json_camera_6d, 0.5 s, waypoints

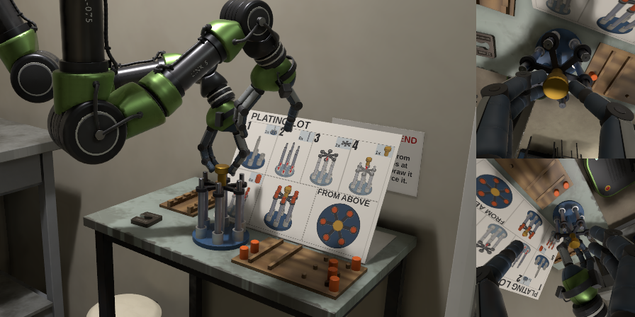R 57 -65 1123, -11 85 51, -94 8 -34, 85, tips 0 -51 146, 12 51 147, -12 51 146. L -36 18 1256, -8 95 29, 91 19 -37, 28, tips 0 25 145, 12 -19 146, -12 -21 146. Camera 1389, 3 -96 -28
{"right": {"position": [0.057, -0.065, 1.123], "rotation": [0.333, 0.513, -0.791, -0.937, 0.085, -0.340], "gripper": 0.085, "thumb": [0.000, -0.051, 0.146], "index": [0.012, 0.051, 0.147], "middle": [-0.012, 0.051, 0.146]}, "left": {"position": [-0.036, 0.018, 1.256], "rotation": [0.408, -0.232, 0.883, 0.910, 0.187, -0.371], "gripper": 0.028, "thumb": [0.000, 0.025, 0.145], "index": [0.012, -0.019, 0.146], "middle": [-0.012, -0.021, 0.146]}}

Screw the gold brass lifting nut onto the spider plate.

{"right": {"position": [0.057, -0.065, 1.123], "rotation": [0.334, 0.512, -0.791, -0.937, 0.085, -0.340], "gripper": 0.085, "thumb": [0.000, -0.052, 0.146], "index": [0.012, 0.052, 0.147], "middle": [-0.012, 0.051, 0.146]}, "left": {"position": [-0.036, 0.018, 1.254], "rotation": [0.937, -0.069, 0.343, 0.347, 0.304, -0.887], "gripper": 0.010, "thumb": [0.000, 0.010, 0.140], "index": [0.012, -0.008, 0.142], "middle": [-0.012, -0.008, 0.142]}}
